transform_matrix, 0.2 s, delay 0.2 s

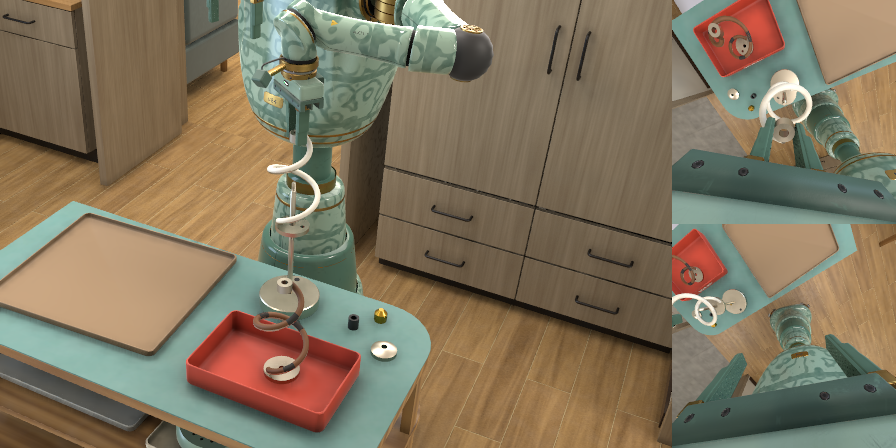R 285 24 518, 0 0 -100, 0 -100 0, 110. L 362 273 392, 0 1 -100, -34 -94 -1, 26. Base. Camera 1405 1222 1108, -66 -53 -54, -66 75 6
right matrix: 1.000 -0.001 -0.001 0.285 -0.001 -1.000 -0.001 0.024 -0.001 0.001 -1.000 0.518; gripper: 0.110
left matrix: 0.939 -0.343 -0.002 0.362 -0.343 -0.939 0.010 0.273 -0.005 -0.009 -1.000 0.392; gripper: 0.026
base: 0.000 0.000 0.000

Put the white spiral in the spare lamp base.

right matrix: 1.000 -0.001 -0.001 0.285 -0.001 -1.000 -0.001 0.023 -0.001 0.001 -1.000 0.518
left matrix: 0.942 -0.335 -0.006 0.363 -0.335 -0.942 0.017 0.274 -0.011 -0.014 -1.000 0.356; gripper: 0.015
